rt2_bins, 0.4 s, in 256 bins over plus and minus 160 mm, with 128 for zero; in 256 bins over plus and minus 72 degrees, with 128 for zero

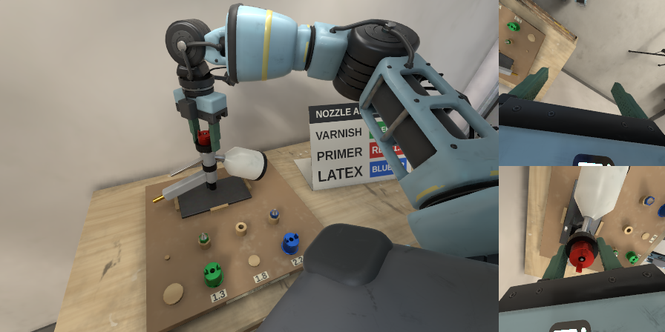R 569 -293 204, 0 0 -100, -99 -17 0, 50. L 390 185 419, 0 0 -100, 0 100 0, 110. Base. Head -46 38. Camera 196 -62 458, 56 -57 -61, -71 -70 0

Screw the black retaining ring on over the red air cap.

0 128 128 128 128 129 110 161 128 128 128 128 128 128 0 128 128 128 128 128
